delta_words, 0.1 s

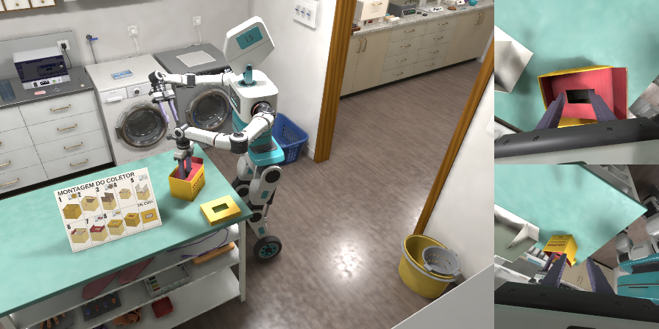R -416 1087 1811, 36 73 -58, 70 20 69, 50. L -311 1227 1511, -2 100 -3, 33 4 94, 59. Base. Camera 1348, 0 61 79, 100 -1 0

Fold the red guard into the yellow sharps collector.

R left 2 down 1 near 2 tipaway 0 L down 4 near 1 tipaway 1 tipright 1 close 7 B500500500
